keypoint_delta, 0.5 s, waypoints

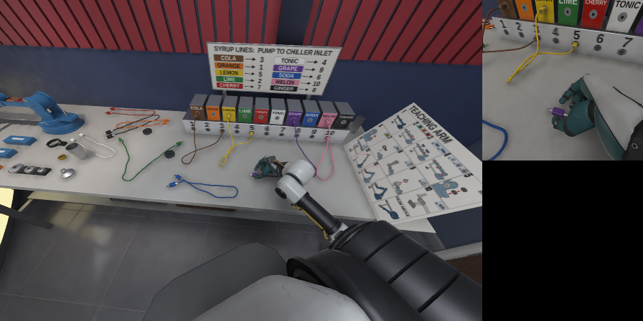R 75 571 415, -57 82 3, 5 0 100, 16, tips 15 25 124, 16 68 126, 6 44 74, -10 40 66, -21 39 60. Base. Head -25 48. Camera 600, 1 76 65, 100 -1 0

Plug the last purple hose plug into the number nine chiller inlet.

R500515501501502495501502504t500500500i500500500m500500499r500500500l500500500 B500500500
